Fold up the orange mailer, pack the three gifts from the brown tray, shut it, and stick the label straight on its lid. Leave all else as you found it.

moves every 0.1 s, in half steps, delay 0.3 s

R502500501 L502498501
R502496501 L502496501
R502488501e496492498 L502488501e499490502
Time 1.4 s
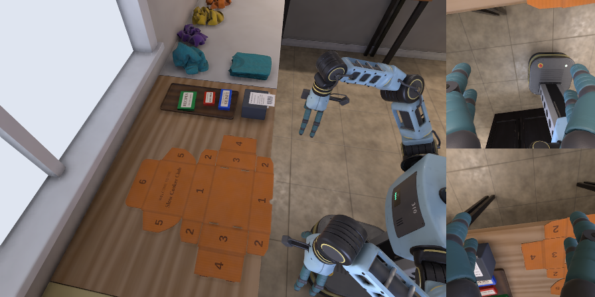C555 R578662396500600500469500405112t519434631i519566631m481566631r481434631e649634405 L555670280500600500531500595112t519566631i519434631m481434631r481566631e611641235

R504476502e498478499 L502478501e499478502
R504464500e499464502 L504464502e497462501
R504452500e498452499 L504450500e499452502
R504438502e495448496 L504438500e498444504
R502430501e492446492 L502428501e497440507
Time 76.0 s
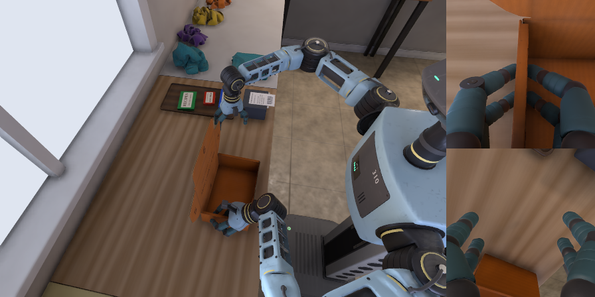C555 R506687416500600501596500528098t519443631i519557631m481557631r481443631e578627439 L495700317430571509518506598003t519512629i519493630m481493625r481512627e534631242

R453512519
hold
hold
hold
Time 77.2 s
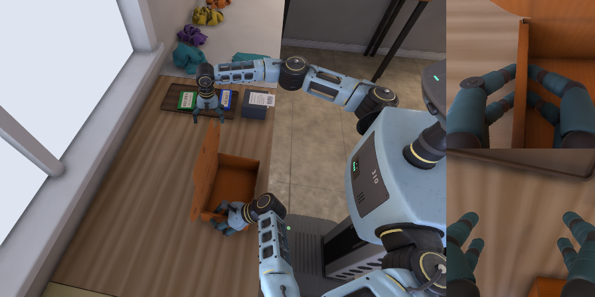C555 R484691427501600500600499499098t519443631i519557631m481557631r481443631e558632426 L493700319430571509518506598003t518512629i519493630m481493625r481512627e530631246

B547457499
B544458500
B540463500
B533469500
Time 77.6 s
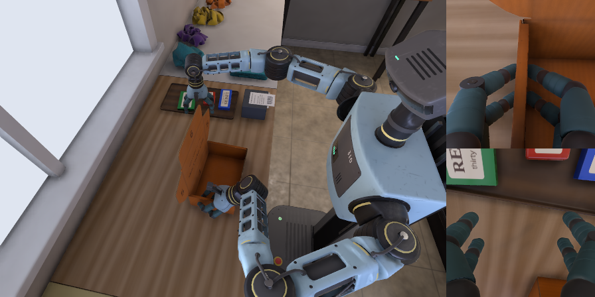C555 R472692443501600499600499499098t519443631i519557631m481557631r481443631e548632439 L481700335430571509519506598003t518512629i519493630m481493625r481512627e520631260

B523478499
B511489500
hold
hold
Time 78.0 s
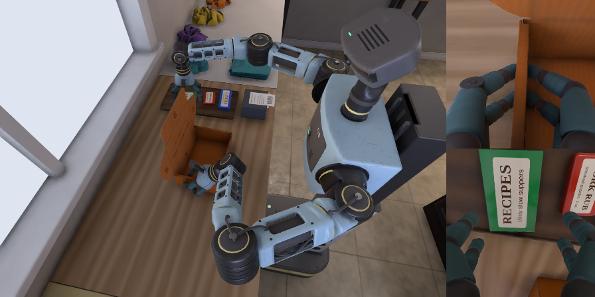C555 R458692462501600499600499499098t519443631i519557631m481557631r481443631e535631458 L468700354430571509519506598003t518512629i519493630m481493625r481512627e507631278

hold
hold
hold
hold
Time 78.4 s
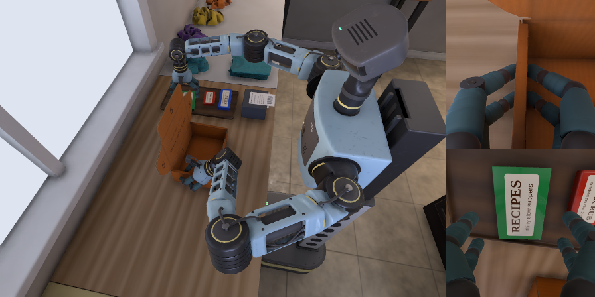C555 R456691465501600500600499499098t519443631i519557631m481557631r481443631e533631462 L466700357430571509518506598003t519512629i519493630m481493625r481512627e504631281

hold
R502526496502504501500t500502500i500497500m500497500r500503500 L501500498500500500500t500477486i500537470m500522485r500474484
R502552496501508503500t500504500i500494500m500495500r500505500 Lt500489495i500519489m500511494r500487494
R502568496t500504500m500495500r500505500 Lt500501500i500499500m500499500r500501500
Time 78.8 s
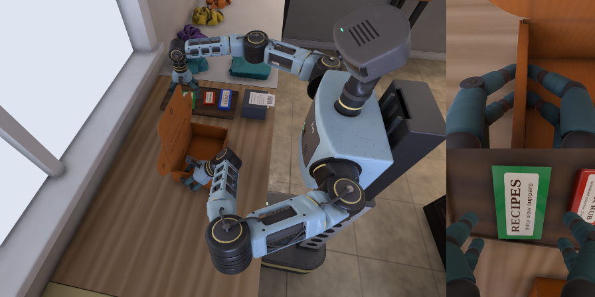C555 R456692465501600499600499499098t519443631i519557631m481557631r481443631e532632461 L466700357430571508518506598003t519512629i519493630m481493625r481512627e504631282

R502562496t500504500i500494500m500495500r500505500 Lt500502500i500497500m500497500r500502500
R503548497t500504500i500494500m500494500r500505500 L503498499t500504500i500496500m500496500r500504500
R503532499t500504500i500494500m500494500r500505500 L503496499501500503500t500512501i500481500m500486503r500513502
R503520499t500504500i500494500m500494500r500505500 L504494502504502502500t500513501i500481500m500484504r500515503
